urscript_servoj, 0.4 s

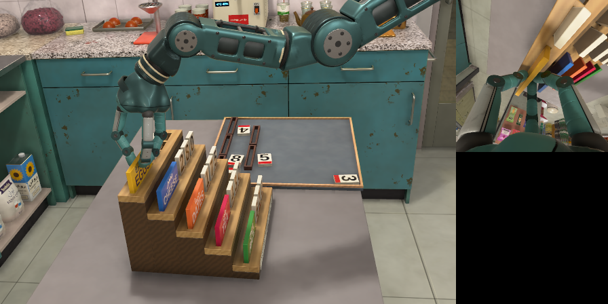R joints -31 56 49 -5 -58 -154, 644 358 212, 4 25 -97, -98 -18 -9, 8, tips 0 -17 154, 9 5 151, -8 5 150. Torso joints 783. Base. Camera 179 1066 644, 34 -82 -46, -93 -35 -6
servoj([-0.5337, 0.9769, 0.8522, -0.0831, -1.0183, -2.6924])
rq_move(242)
set_thumb([0.000, -0.017, 0.154])
set_index([0.009, 0.005, 0.151])
set_middle([-0.008, 0.005, 0.150])
set_torso([0.783])
set_base([0.000, 0.000, 0.0000])

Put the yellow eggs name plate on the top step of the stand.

servoj([-0.5337, 0.9752, 0.8490, -0.0824, -1.0148, -2.6923])
rq_move(227)
set_thumb([0.000, -0.021, 0.153])
set_index([0.013, 0.008, 0.151])
set_middle([-0.013, 0.008, 0.151])
set_base([0.000, 0.000, 0.0004])
